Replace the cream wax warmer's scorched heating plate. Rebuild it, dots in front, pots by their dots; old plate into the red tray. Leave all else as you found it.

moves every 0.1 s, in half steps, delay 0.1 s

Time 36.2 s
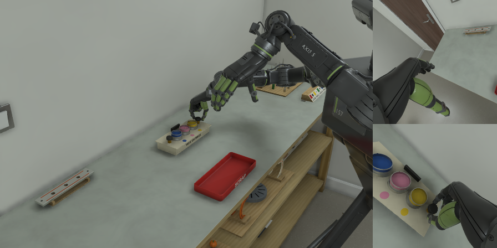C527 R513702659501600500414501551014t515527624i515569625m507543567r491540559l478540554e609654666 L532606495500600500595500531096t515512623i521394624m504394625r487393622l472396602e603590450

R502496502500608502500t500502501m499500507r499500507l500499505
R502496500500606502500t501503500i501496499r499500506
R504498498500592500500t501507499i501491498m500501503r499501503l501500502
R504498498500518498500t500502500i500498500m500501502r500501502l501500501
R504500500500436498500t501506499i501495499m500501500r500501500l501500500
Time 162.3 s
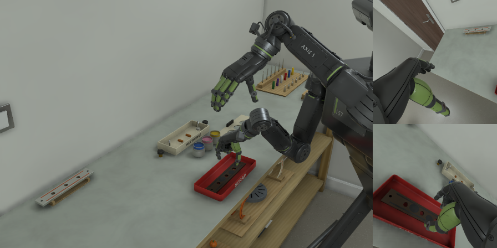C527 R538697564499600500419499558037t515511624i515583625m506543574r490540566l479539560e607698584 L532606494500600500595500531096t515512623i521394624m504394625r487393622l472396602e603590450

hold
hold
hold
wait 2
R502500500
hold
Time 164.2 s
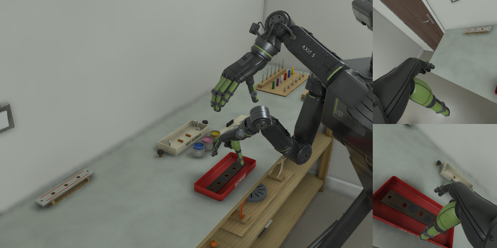C527 R538696564499600500419499558096t515488623i524606624m506605626r490540566l479539560e607698582 L532606494500600500595500531096t515512623i521394624m504394625r487393622l472396602e603590450

Rm500501500 B506503501
B512507502
B519511503
B525515503
B531519504
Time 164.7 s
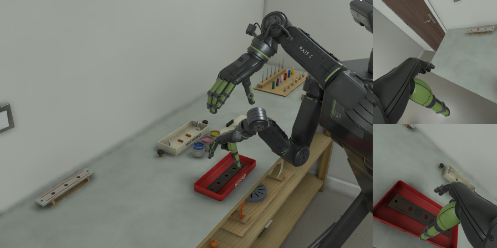C527 R533696558499600499418499558096t515488623i524606624m506607625r490540566l479539560e603698577 L528606489500600500595500532096t515512623i521394624m504394625r487393622l472396602e600590446

B536522505
B541525506
B545527507
B548529507
B551531507
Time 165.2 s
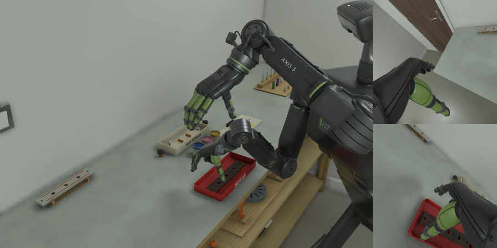C527 R516696536499600500417499556096t515488623i524606624m506607625r490540566l479539560e587698558 L512606466500600500594500534096t515512623i521394624m504394625r487393622l472396602e586590427

B555534508
B557535508
B558535508
B558535509
B558536509
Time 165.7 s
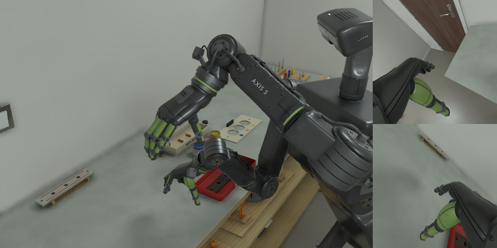C527 R493696503499600500415499553096t515488623i524606624m506607625r490540566l479539560e564698528 L491606434500600500593500537096t515512623i521394624m504394625r487393622l472396602e567590397

B558535508
B556534508
B553533508
B551531507
B548529507
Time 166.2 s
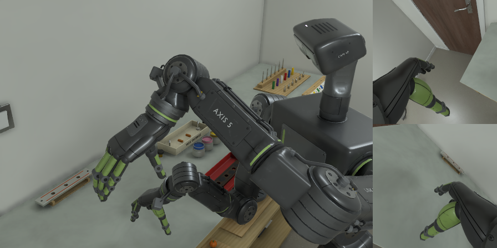C527 R472696471499600500414499551096t515488623i524606624m506607625r490540566l479539560e541698498 L472606401500600500592500540096t515512623i521394624m504394625r487393622l472396602e549590366

B543526507
B538523506
B534520504
B529517504
B523514503
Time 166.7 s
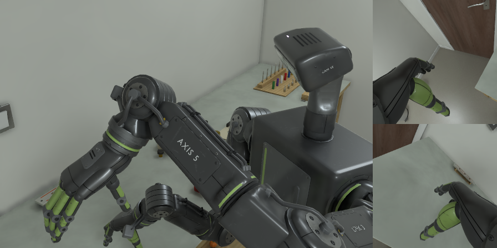C527 R457696447499600500413499549096t515488623i524606624m506607625r490540566l479539560e525698474 L459606377500600500591500542096t515512623i521394624m504394625r487393622l472396602e536590343

B516510502
B510506501
hold
hold
R502498504
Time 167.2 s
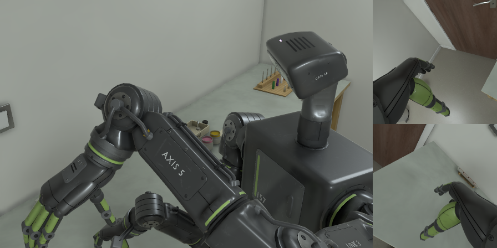C527 R453696440499600500412499548096t515488623i524606624m506607625r490540566l479539560e520698466 L455606370500600500591500542096t515512623i521394624m504394625r487393622l472396602e531590335

hold
hold
hold
hold
hold
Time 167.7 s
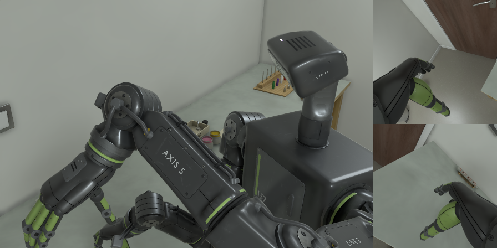C527 R453696441499600500412499548096t515488623i524606624m506607625r490540566l479539560e520698466 L455606371500600500591500542096t515512623i521394624m504394625r487393622l472396602e531590336

hold
hold
R492498516t500505501i500493501m500494500
R481498535t500511501i500486501m500488500e485500524
R468498559500502500500t500513501i500486501m500488500e479500535
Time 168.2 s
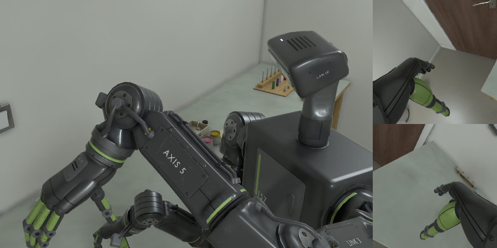C527 R452696443499600500412499548096t515491624i524601625m506603625r490540566l479539560e519698467 L455606371500600500591500542096t515512623i521394624m504394625r487393622l472396602e531590336

R456498577t500513500i500489500m500488500e470498551
R449498589500502500500t500512500i500490500m500488500e466496557
R447498592500502500500t500502500i500501500m500497500e470494553
R449498593500502500500t500507500i500497500m500497500r500500499l500500499e475494549
R449496593500502502500t500504500i500497500m500495500r500501500l500501500
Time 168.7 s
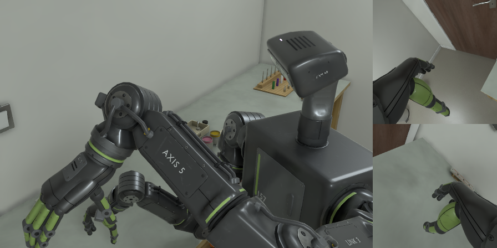C527 R439696465500600499413500550066t515506624i524587626m506588625r490540566l479539560e512697480 L455606371500600500591500542096t515512623i521394624m504394625r487393622l472396602e531590336

R447496592500504502500t500506500i500497500m500496500r500500499
R447496592t500512499i500494499m500493499r500500497l500501498e475486529
R447498592502502500500t500503500i500499500m500499500r499500500l500499500
R449498591502502500500t500508499i500495499m500495499r500500499l500500499
R449496593t500494500i500501500m500501500r500500502l500500501
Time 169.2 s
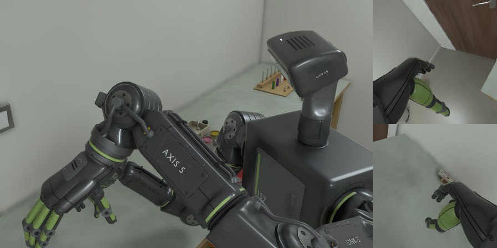C527 R424697491500600500414500552050t515517624i524582625m506582625r490540565l479539559e505694491 L455606371500600500591500542096t515512623i521394624m504394625r487393622l472396602e531590336

R449496593500504502500l500500501
R449498591
R449498591502502500500
R449496591502502500500
R449496591
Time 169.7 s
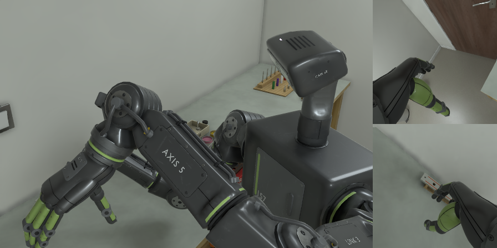C527 R409697516500600500416501554056t515511624i524582625m506582625r490540566l478539560e497687502 L455606371500600500591500542096t515512623i521394624m504394625r487393622l472396602e531590336

R449496591500502502500
R449498589502504502500
R456498581
R464500567502502500500
R472512551
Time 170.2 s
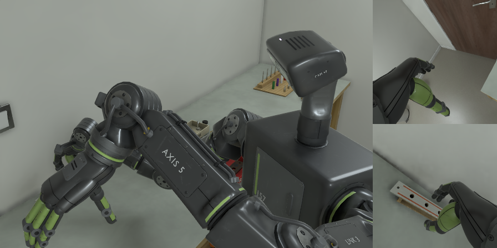C527 R395697540500600500417500555056t515511624i524582625m506582625r490540566l478539560e487675511 L455606371500600500591500542096t515512623i521394624m504394625r487393622l472396602e531590335

R481524535
R492528516
R498524504
R502514498
hold
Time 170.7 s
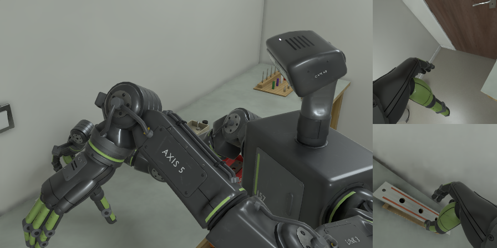C527 R391704547500600500417500556056t515511624i524582625m506582625r490540566l478539560e483670514 L455606371500600500591500542096t515512623i521394624m504394625r487393622l472396602e531590335

hold
hold
hold
R504496498
R504494496
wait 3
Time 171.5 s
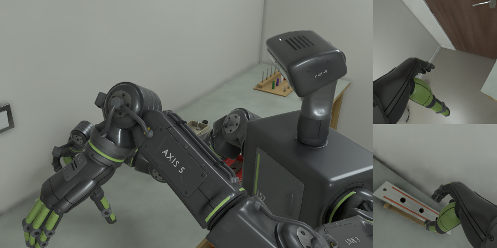C527 R391704546500600500417500556056t515511624i524582625m506582625r490540566l478539560e484671513 L455606371500600500591500542096t515512623i521394624m504394625r487393622l472396602e531590335

R502484498
R502472498
R500470492
R499480482500498500500
R499500482
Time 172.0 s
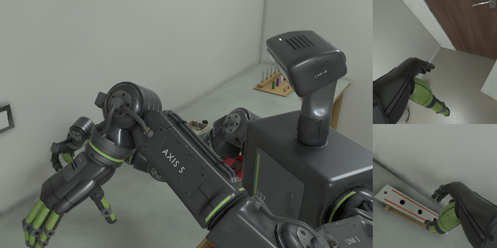C527 R390699545500600500417500555056t515511624i524582625m506582625r490540566l478539560e483670513 L455606371500600500591500542096t515512623i521394624m504394625r487393622l472396602e531590335

R498516486500498500500
R502522492
R504520498
R504510500
hold
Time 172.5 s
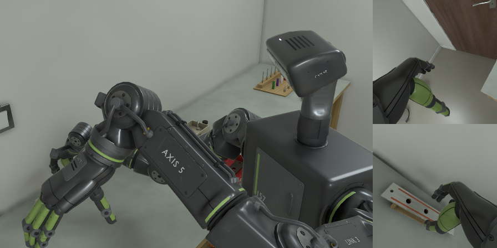C527 R390704543500600500416500554056t515511624i524582625m506582625r490540566l478539560e483671512 L455606371500600500591500542096t515512623i521394624m504394625r487393622l472396602e531590335

R502498498
hold
hold
R504508500
R504520500500500502500
R504528498
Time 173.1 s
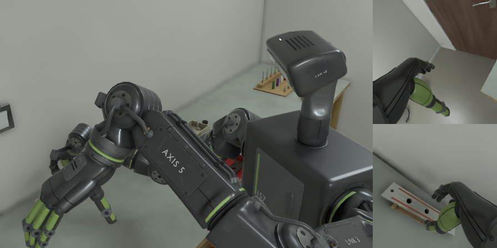C527 R390705543500600500416500554056t515511624i524582625m506582625r490540566l478539560e483671512 L455606371500600500591500542096t515512623i521394624m504394625r487393622l472396602e531590335

R502528498
R502524500
R504516500
R504506498
hold
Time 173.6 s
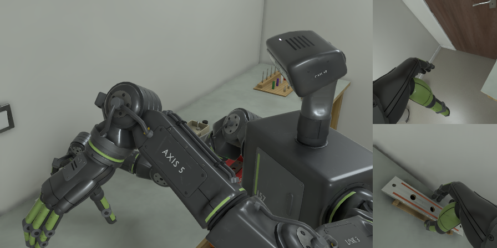C527 R390713543500600500416500554056t515511624i524582625m506582625r490540566l478539560e484673511 L455606371500600500591500542096t515512623i521394624m504394625r487393622l472396602e531590335

hold
R502496500t500506500i500495500m500495500
hold
Ri500495500
Rt500504500i500495500m500496500
Rt500504500i500495500m500496500
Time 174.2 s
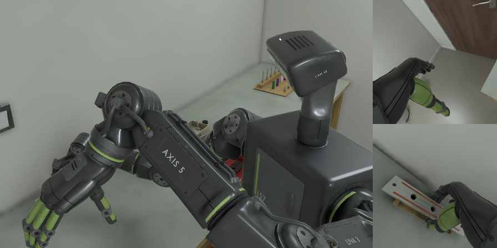C527 R390713543500600500416500554046t515516624i524577625m506578625r490540566l478539560e484673511 L455606371500600500591500542096t515512623i521394624m504394625r487393622l472396602e531590335

Ri500495500m500496500
Rt500499500i500499500m501500500
Rt500506499i500498499m500498499r500500499l501500499
Rt501513498i499495499m500496499r500500497l501500497
Rt501518497i499492499m500493498
Rt501516497r500500497
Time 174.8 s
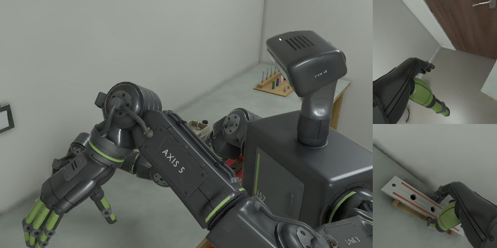C527 R390713543500600500416500554040t515519624i524574625m506575625r490540564l479539558e484673511 L455606371500600500591500542096t515512623i521394624m504394625r487393622l472396602e531590335

Rt501516497i499490499m500491498r500500497l501500497
Rt501516497i499490498
Rr500500497
Ri499491498r500500497l500500498
R504494498
R504482498
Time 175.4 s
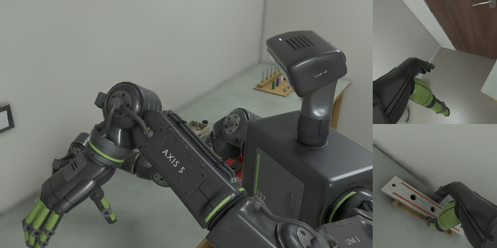C527 R390713543500600500416500554039t515520624i524573625m506574625r491540560l479539554e484673511 L455606371500600500591500542096t515512623i521394624m504394625r487393622l472396602e531590335

R502466498r500501498l500501498
R502446500
R504434498
R502434498t501517496r499501499l500501499
R502442500
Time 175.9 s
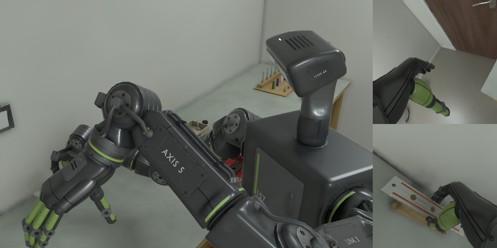C527 R390704543500600500416500554039t515519624i524573625m506574625r491540557l479540552e484671512 L455606371500600500591500542096t515512623i521394624m504394625r487393622l472396602e531590335

R504458500
R504470498r500502499l500501500
R502482498
hold
hold
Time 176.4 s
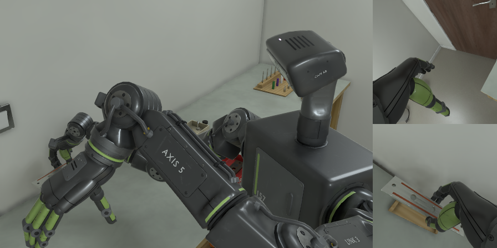C527 R390694543500600500416500554039t515520624i524573625m506574625r490542556l478542551e482669513 L455606371500600500591500542096t515512623i521394624m504394625r487393622l472396602e531590335

hold
B496498500
B490494499
B483490498
B477486497
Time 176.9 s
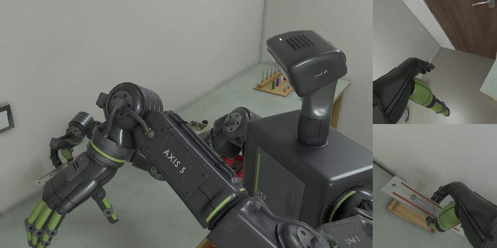C527 R391694545500600500416500554039t515520624i524573625m506574625r490543556l478542551e483669514 L456606373500600500591500542096t515512623i521394624m504394625r487393622l472396602e532590337

B470482496
B464479495
B459476495
B454473494
B450471493
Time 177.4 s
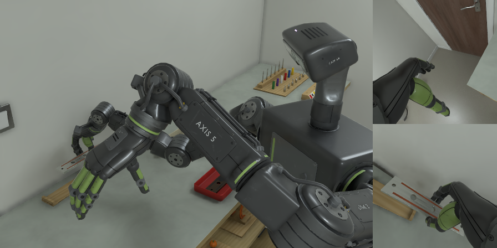C527 R406694567500600500417500556039t515520624i524573625m506574625r490543556l478542551e496669533 L468606394500600500591500540096t515512623i521394624m504394625r487393622l472396602e542590354

B446469493
B443467493
B441465493
B440465492
B439465492
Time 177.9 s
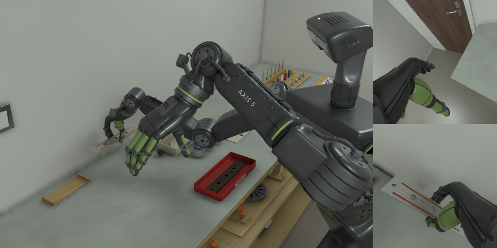C527 R430694601500600500419500558039t515520624i524573625m506574625r490543556l478542551e518669563 L488606426500600500593500538096t515512623i521394624m504394625r487393622l472396602e560590384

B440465492
B441465493
B443466493
B445468493
B449470493
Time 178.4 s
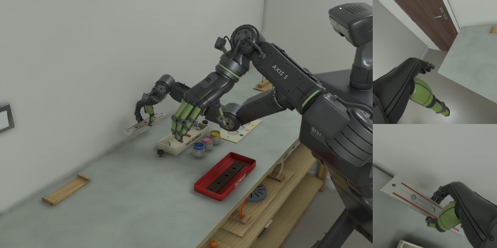C527 R457694636500600500420500560039t515520624i524573625m506574625r490543556l478542551e543669595 L509606460500600500594500535096t515512623i521394624m504394625r487393622l472396602e580590415

B453473494
B458475495
B463478495
B469482496
B475486497
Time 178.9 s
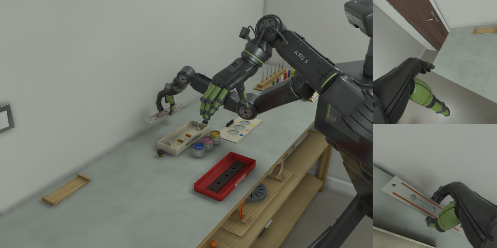C527 R477694661500600500422500562039t515520624i524573625m506574625r490543556l478542551e563669620 L525606484500600500594500533096t515512623i521394624m504394625r487393622l472396602e596590439

B481489498
B488493498
hold
hold
hold
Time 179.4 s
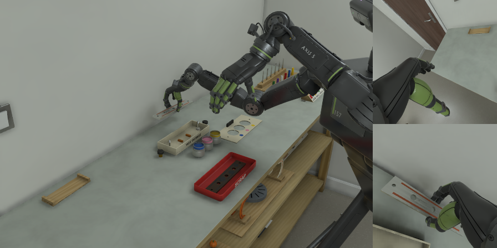C527 R483694668499600500422500563039t515520624i524573625m506574625r490543556l478542551e571669628 L530606491500600500595500533096t515512623i521394624m504394625r487393622l472396602e602590447

hold
hold
hold
hold
hold
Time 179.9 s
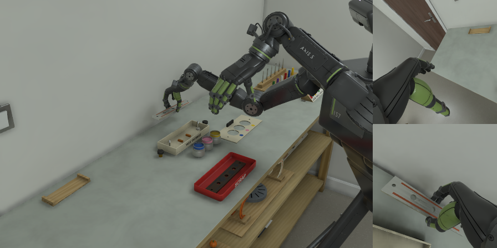C527 R483694668500600500422500563039t515520624i524573625m506574625r490543556l478542551e571669628 L530606491500600500595500533096t515512623i521394624m504394625r487393622l472396602e602590447

hold
R508496484
R517496468500498500500 L504498498
R528496447
R534494429500496500500
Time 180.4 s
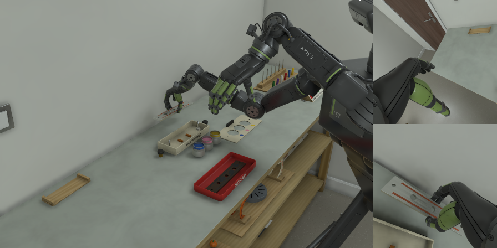C527 R485694663500600500422500562039t515520624i524573625m506574625r490543556l478542551e572671627 L530606490500600500595500533096t515512623i521394624m504394625r487393622l472396602e602590447

R536496419500496500500
R536496417500496500500
R534498423500496500500
R530500435500496498500
R523510451
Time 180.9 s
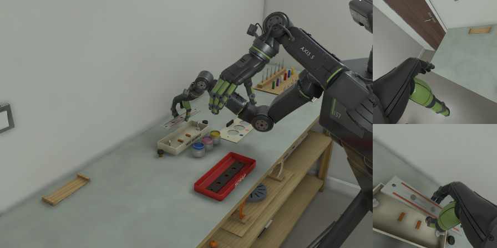C527 R494694643499600501420499559039t515520624i524573625m506574625r490543556l478542551e580682619 L530606490500600500595500533096t515512623i521394624m504394625r487393622l472396602e602590447

R517520464500498500500
R511524480
R504520494
R502508498
hold
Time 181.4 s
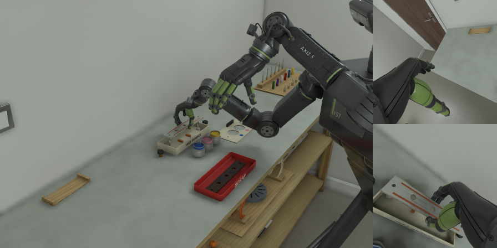C527 R496700637500600501419499559039t515520624i524573625m506574625r490543556l478542551e584687616 L530606490500600500595500533096t515512623i521394624m504394625r487393622l472396602e602590447

hold
R502496500t502517496
hold
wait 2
R504498498
R502502498500498500500
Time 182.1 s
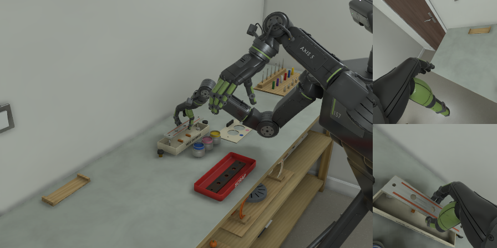C527 R496700637500600501419499559039t515520624i524573625m506574625r490543556l478542551e584687615 L530606490500600500595500533096t515512623i521394624m504394625r487393622l472396602e602590447

R502506498
R502508500
R502508498
R502506498
R502506498
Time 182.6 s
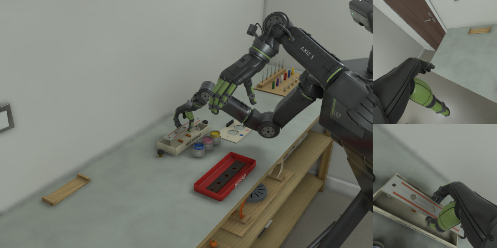C527 R496703637500600500418500558039t516520624i524573625m506574625r490543556l478542551e585688615 L530606490500600500595500533096t515512623i521394624m504394625r487393622l472396602e602590447

R504506500
R504506500
R502506498
hold
hold
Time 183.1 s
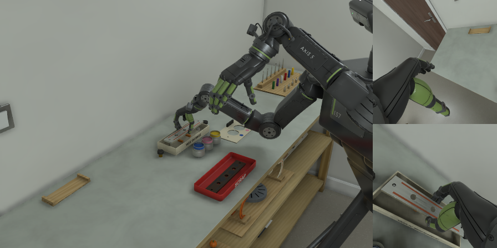C527 R496706637500600500418500558039t516520624i524573625m506574625r490543556l478542551e586688615 L530606490500600500595500533096t515512623i521394624m504394625r487393622l472396602e602590447

hold
R504496498
R504502500
R504506500
R502508500
R502506498
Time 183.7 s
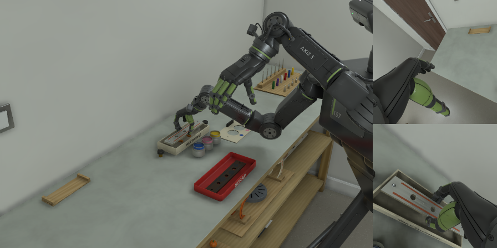C527 R497707637500600500418500558039t515520624i524573625m506574625r490543556l478542551e587689615 L530606490500600500595500533096t515512623i521394624m504394625r487393622l472396602e602590447

R502504498
hold
hold
hold
R502494498500498500500
hold
